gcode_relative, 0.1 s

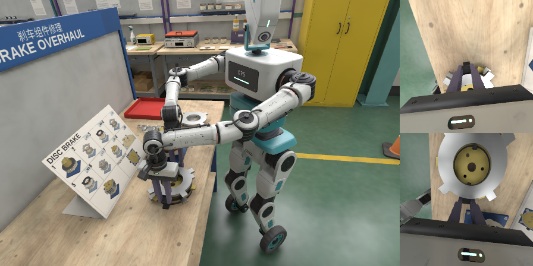R 517 38 48, -1 1 -100, 76 -65 -1, 24. L 643 183 48, 0 0 -100, 76 -66 0, 24. Base. Camera 792 772 707, -40 -74 -54, -86 50 -6

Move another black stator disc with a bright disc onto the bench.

T1 G91 G1 X-0.2 Y0.0 Z-1.9 A0.0 B0.0 C0.0 S0.0
T2 G91 G1 X-0.2 Y0.0 Z-2.7 A0.0 B0.0 C0.0 S0.0
